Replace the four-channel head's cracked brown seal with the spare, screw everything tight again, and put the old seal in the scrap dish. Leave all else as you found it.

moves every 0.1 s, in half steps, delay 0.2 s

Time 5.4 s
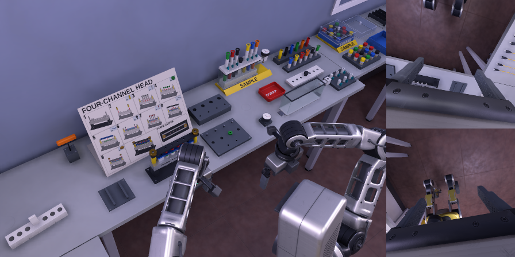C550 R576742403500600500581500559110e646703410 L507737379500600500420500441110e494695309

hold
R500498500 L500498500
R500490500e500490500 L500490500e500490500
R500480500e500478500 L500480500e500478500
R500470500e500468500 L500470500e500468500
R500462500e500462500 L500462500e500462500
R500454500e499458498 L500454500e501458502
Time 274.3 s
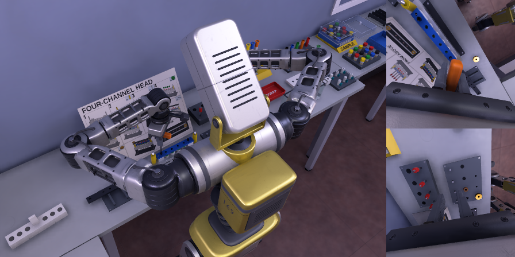C550 R547764510500600500557500418026e616695492 L481758448501600500473500404015e425711403

hold
hold
L500506500500474500500
L501506503500452500500
L501506503500464500500
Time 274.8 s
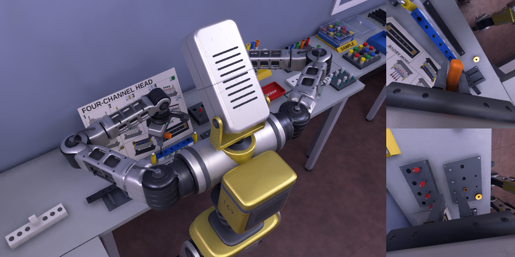C550 R547764510500600500557500418026e616695492 L481758448500600500476500403015e425712403

L500506500500486500500
L500506500
hold
L500506500500496500500
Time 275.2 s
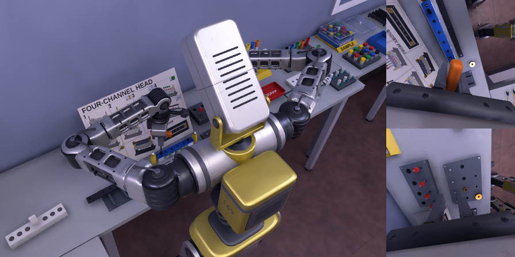C550 R547764510500600500557500418026e616695492 L481758448500600500497500400015e426712403

L499506502500474500500
L499506502500454500500
L499506502500466500500
L499506502500488500500
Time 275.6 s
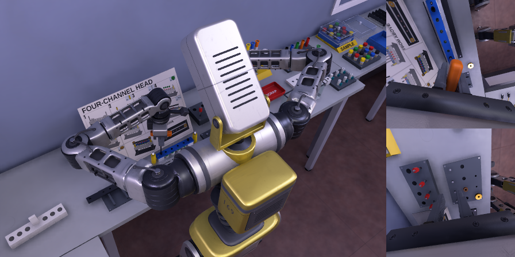C550 R547764510500600500557500418026e616695492 L481758449500600500510500400015e426713403

hold
hold
L501502498500548500500
L502502497500596500500e497486501
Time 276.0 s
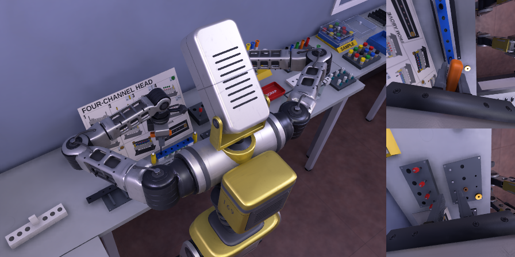C550 R547764510500600500557500418026e616695492 L481758449500600500520500402015e426714403

L501502496500612500500
L499502497500614500500
L498502496500614500500
L498502496500614500500
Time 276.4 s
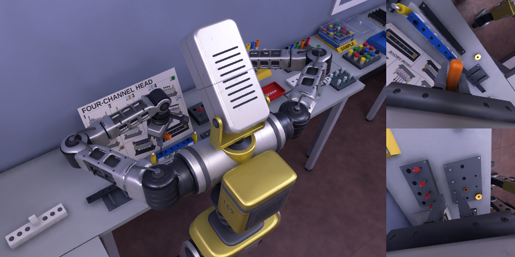C550 R547764510500600500557500418026e616695492 L481758448500600500455500411015e426711403

L497502498500614500500e495486497
L497502498500614500500
L496502499500614500500
L496502499500614500500
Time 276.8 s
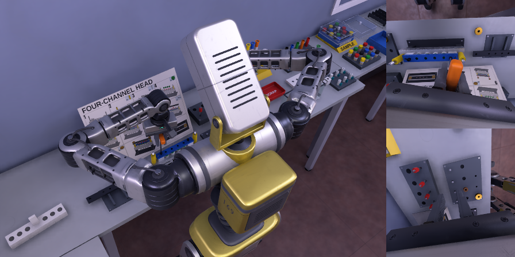C550 R547764510500600500557500418026e616695492 L481758447500600500403500477015e425709402

L496502499500614500500
L494502501500614500500
L496502502500614500500e501484503
L496502502499614502500
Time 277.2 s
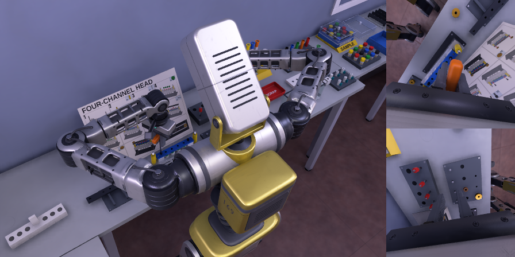C550 R547764510500600500557500418026e616695492 L480758447500600500426500567015e424708401

L498502503500614500500
L498502503500614500500
L498502503500614500500
L499502504500614500500
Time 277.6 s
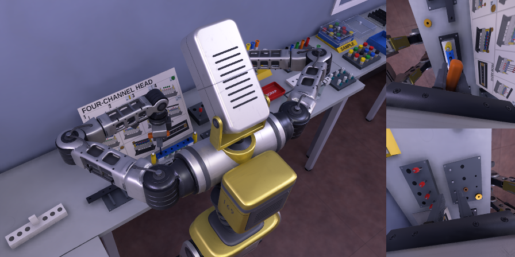C550 R547764510500600500557500418026e616695492 L479758448500600500493500600015e424705402

L499502504500614500500
L502502504502614501500e503488507
L502502504502614501500
L502502504500614500500
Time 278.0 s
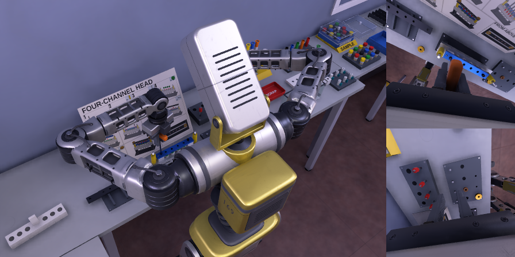C550 R547764510500600500557500418026e616695492 L479759449500600500571500570015e424705402

L503502502500614500500
L503502502500614500500
L504502501500614500500
L503500499500606500500e501490503
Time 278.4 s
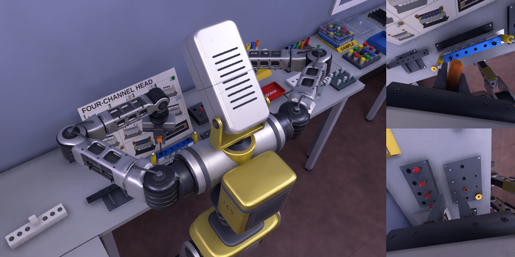C550 R547764510500600500557500418026e616696492 L480759449500600500600500491015e424703403

Re500492500 L502494501501566498500
L500488500501514498500
L499490502502454501500
L497498501500406500500
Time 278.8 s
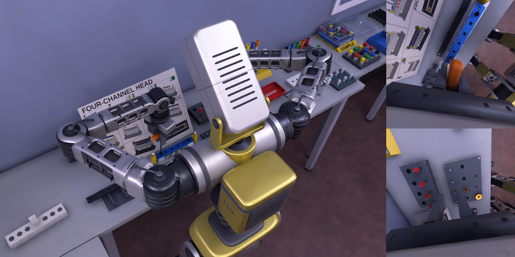C550 R547764510500600500557500418026e616695492 L481758449500600499577499436015e425701404

L496500499500388500500
L494500498500384500500
L497498498500384500500
L497498498500384500500e498500496
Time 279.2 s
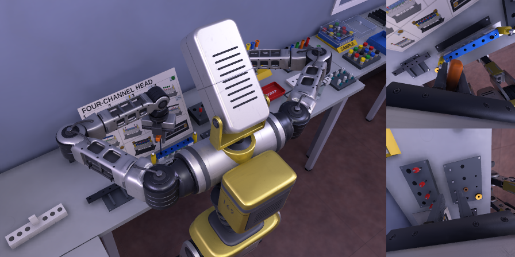C550 R547764510500600500557500418026e616695492 L480757449500600500600500499015e424702403

L497500498499384502500
L498500496499384502500
L501500496500384500500
L501500496500384500500e496502495
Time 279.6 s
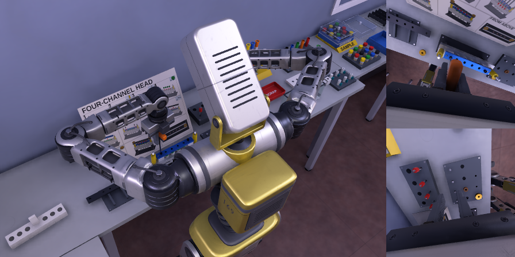C550 R547764510500600500557500418026e615695492 L479757449500600500564500577015e424703402

L501500496500384500500
L502500497500384500500
L502500497500384500500
L502500497500384500500
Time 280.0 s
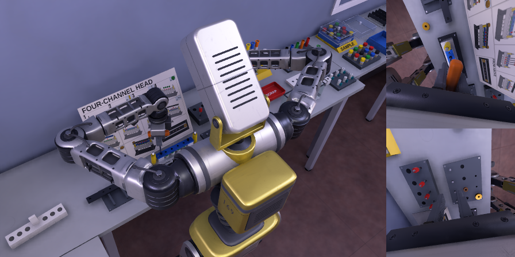C550 R547764510500600500557500418026e616695492 L479757448500600500471500596015e424704402

L504500498500382500500e500504500
L504500498500382500500
L504500501500384500500
L504500501500384500500e502504504
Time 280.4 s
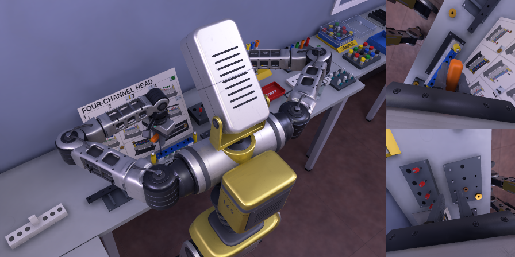C550 R547764510500600500557500418026e616695492 L480757447500600500412500547015e424705402

L503500502500384500500
L505500503500384500500
L505500503500384500500
L502500504500384500500
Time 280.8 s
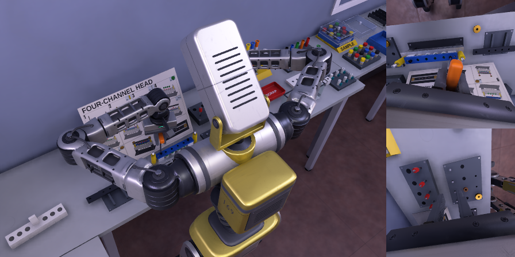C550 R547764510500600500557500418026e616695492 L481757448500600500412500452015e425707403

L499500504500384500500e500502500
L501500503500390500500
L501506503500432500500
L500512500500476500500
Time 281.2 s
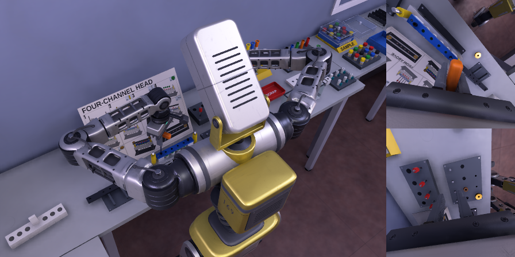C550 R547764510500600500557500418026e616695492 L481757448500600500479500402015e425709403

L500510500
hold
hold
L501502498500550500500
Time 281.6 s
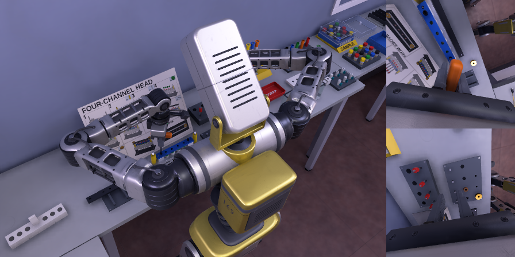C550 R547764510500600500557500418026e616695492 L481759448500600500490500401015e425710403

L499502497500600500500
L498502496501616498500
L498502496501618498500e494488494
L498502496500618500500
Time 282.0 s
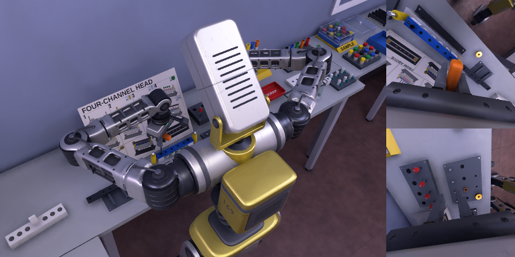C550 R547764510500600500557500418026e615695492 L481759448500600500446500416015e425709403

L497502498500616500500
L497502498500616500500
L496502499500618500500
L496502499500618500500e498488499
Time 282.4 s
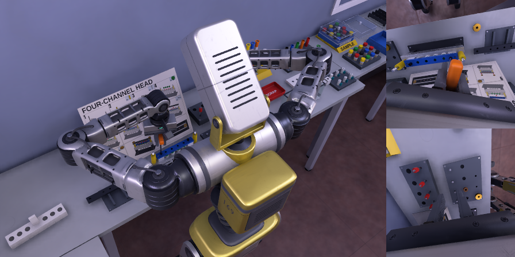C550 R547764510500600500557500418026e616695492 L480759447500600500401500489015e424707402

L496502502500616500500
L496502502500616500500
L496502502500616500500
L498502503500616500500
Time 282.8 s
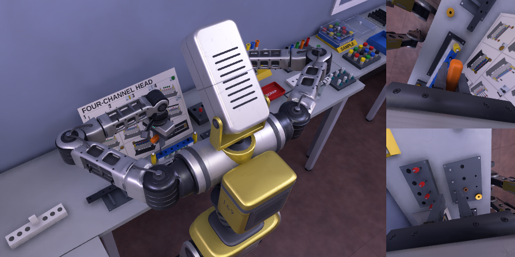C550 R547764510500600500557500418026e616695492 L479759447500600500437500578015e424705402

L498502503500616500500e501486503
L498502503502616501500
L499502504500618500500
L499502504500618500500
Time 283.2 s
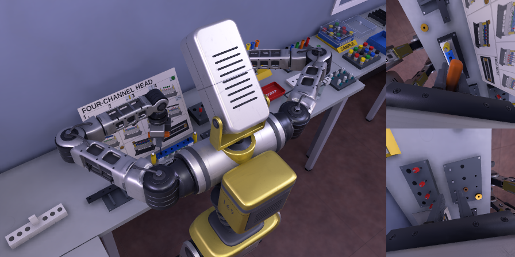C550 R547764510500600500557500418026e616695492 L479759448500600500509500600015e424704402

L501502506500616500500
L502502504502616501500
L502502504502616501500
L503502502500616500500e501492503
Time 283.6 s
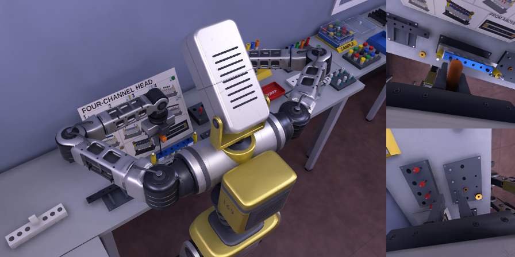C550 R547764510500600500557500418026e616695492 L479759449500600499583500556015e424703403

L503502502500616500500
L504502501500618500500
L503500499500610500500
L502494501500568500500
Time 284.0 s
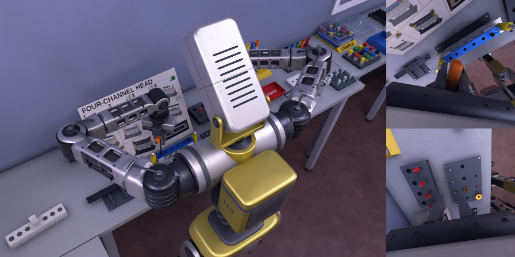C550 R547764510500600500557500418026e615694492 L480759449500600500596500471015e424701404

L500488500500514500500
L497490501502454501500e498490499
L497496501500408500500e496496495
L497498501500388500500
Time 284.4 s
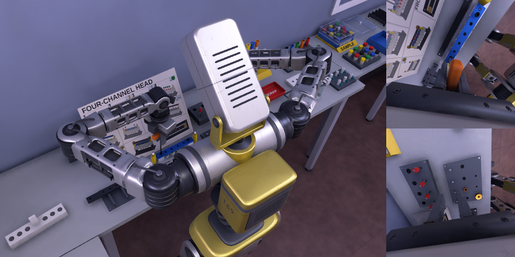C550 R547764510500600500557500418026e615694492 L480757449500600500581500441015e425701404

L496500499500384500500
L496502499500384500500e496504495
L497500498500384500500
L498498496500384500500
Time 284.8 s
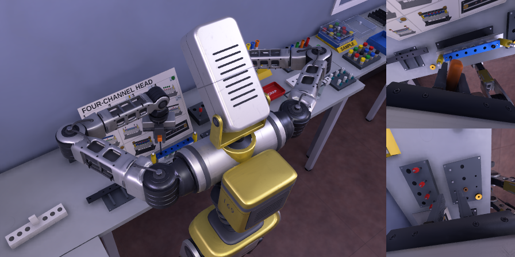C550 R547764510500600500557500418026e615694492 L480757449500600500598500520015e424701403

L498498496500382500500
L498500496499382502500e500500500
L501500496499384502500
L502500497500384500500
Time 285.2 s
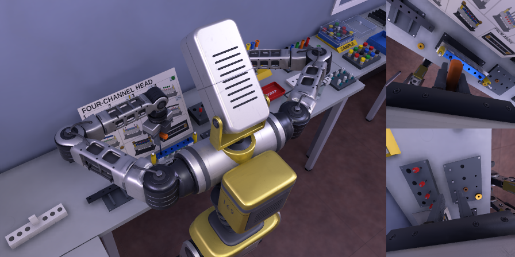C550 R547764510500600500557500418026e616695492 L479757448500600500535500594015e424702402

L501500496500384500500
L501500496500384500500e498502496
L504500498500384500500
L504500498500384500500
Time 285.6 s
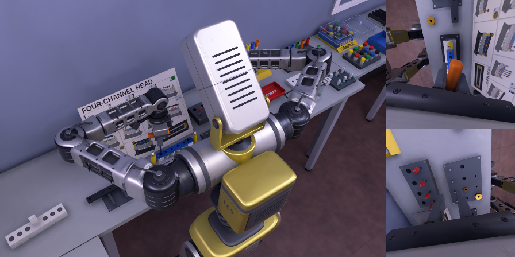C550 R547764510500600500557500418026e616695492 L479757448500600500460500592015e424703402

L504500498500384500500
L504500501500384500500e502500504
L506500502500384500500
L504500501500382500500
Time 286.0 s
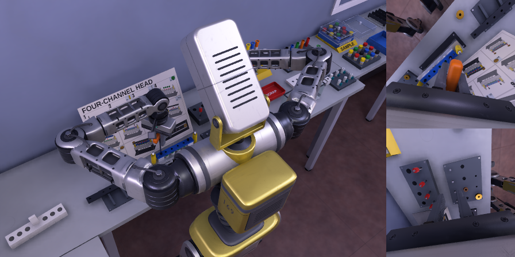C550 R547764510500600500557500418026e616695492 L480757447500600500401500517015e424704402

L503500502500382500500
L503500502500384500500
L502500504500384500500e504502505
L502500504500384500500
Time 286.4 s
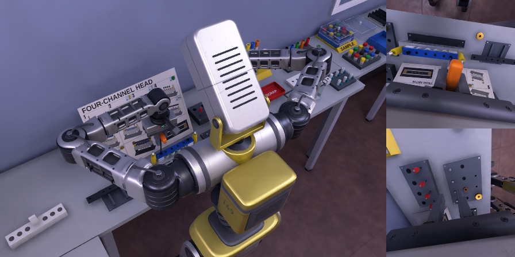C550 R547764510500600500557500418026e616695492 L481757448500600500418500443015e424705403

L499500504500392500500
L499506502500432500500
L500512500500476500500
L500510500
